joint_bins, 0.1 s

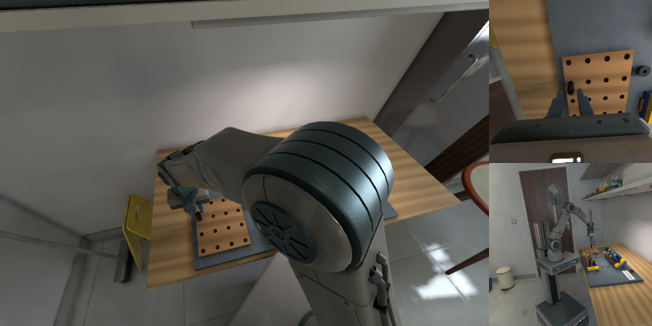R joints -83 28 6 104 -4 48 37, 83 494 106, 0 0 -100, 80 -60 0, 25. Torso joints 484. Base. Head 40 50. Camera -18 199 671, 49 41 -77, 64 -77 0

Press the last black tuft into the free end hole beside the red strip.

128 130 128 129 128 124 128 59 128 128 128 128 128 128
